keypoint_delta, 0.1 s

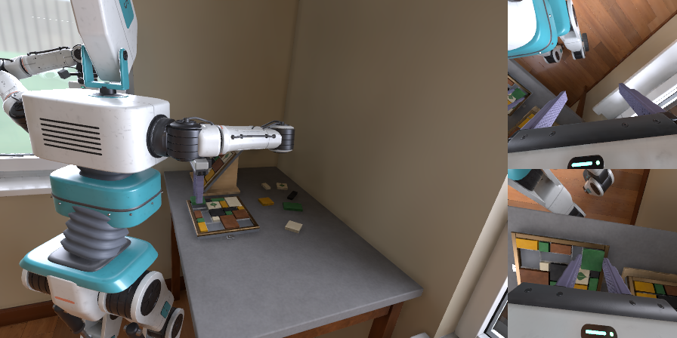R -173 496 968, 0 100 0, -36 0 93, 51. L -579 276 1019, 0 100 0, -97 0 24, 128. Base. Camera 548, 3 35 94, 100 -9 0

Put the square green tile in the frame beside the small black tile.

R501502499496501509503501492 L500500500 B500500500
